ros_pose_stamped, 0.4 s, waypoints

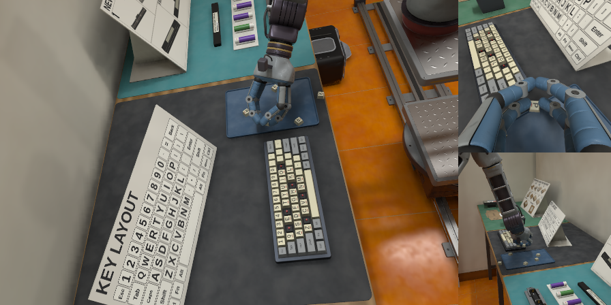R 775 290 64, 36 66 -66, 88 -48 0, 0, tips 18 -5 146, 18 8 146, -18 13 147, -18 -13 147. Base. Camera 736 840 731, 16 -57 -81, -98 3 -21
pose: {position: {x: 0.7746, y: 0.2897, z: 0.0645}, orientation: {x: -0.782, y: -0.466, z: -0.356, w: 0.211}}
gripper: {position: 0.0000}
thumb: {thumb_x: 0.0184, thumb_y: -0.0047, thumb_z: 0.1462}
index: {index_x: 0.0184, index_y: 0.0077, index_z: 0.1462}
middle: {middle_x: -0.0184, middle_y: 0.0132, middle_z: 0.1471}
ring: {ring_x: -0.0184, ring_y: -0.0134, ring_z: 0.1470}
base: {forward: 0.0000, left: 0.0000, turn_left: 0.000}

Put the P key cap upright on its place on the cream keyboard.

pose: {position: {x: 0.7627, y: 0.3574, z: 0.0716}, orientation: {x: -0.704, y: -0.578, z: -0.320, w: 0.260}}
thumb: {thumb_x: 0.0184, thumb_y: -0.0027, thumb_z: 0.1452}
index: {index_x: 0.0184, index_y: 0.0047, index_z: 0.1452}
middle: {middle_x: -0.0184, middle_y: 0.0072, middle_z: 0.1451}
ring: {ring_x: -0.0184, ring_y: -0.0074, ring_z: 0.1450}
